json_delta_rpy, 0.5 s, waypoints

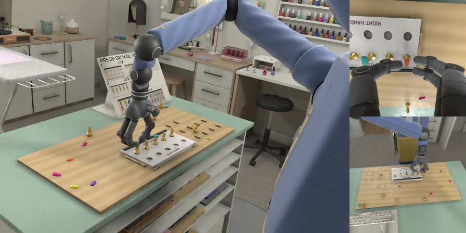R 696 -99 869, 0 0 -100, 16 99 0, 22, tips 0 -23 159, 15 22 160, -15 22 160. Base. Camera 88 861 1443, 40 -83 -37, -88 -47 9

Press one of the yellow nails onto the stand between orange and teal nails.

{"arm": {"position": {"x": 26.2, "y": 197.7, "z": 15.4}, "rotation": {"roll": -0.2, "pitch": -0.4, "yaw": 27.8}, "thumb": {"thumb_x": 0.0, "thumb_y": -0.1, "thumb_z": 0.0}, "index": {"index_x": 0.0, "index_y": 0.1, "index_z": -0.1}, "middle": {"middle_x": 0.0, "middle_y": 0.1, "middle_z": -0.1}}, "base": {"forward": 0.1, "left": 0.0, "turn_left": 0.0}}
